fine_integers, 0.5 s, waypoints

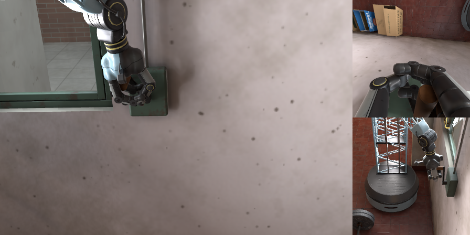R 798 328 1136, 18 25 -95, -98 0 -19, 0, tips 0 -9 173, 30 -23 138, 0 9 171, -30 -18 145. Camera 956 -737 1582, -4 90 -43, 100 3 -3
79848,32754,113603,-20301,19735,638,0,0,-931,17265,3034,-2342,13794,0,877,17076,-3034,-1803,14502

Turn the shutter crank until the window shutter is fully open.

92229,32721,105804,-20270,19917,907,0,0,-323,16907,3034,-2589,13383,0,-345,16372,-3034,-2571,13839
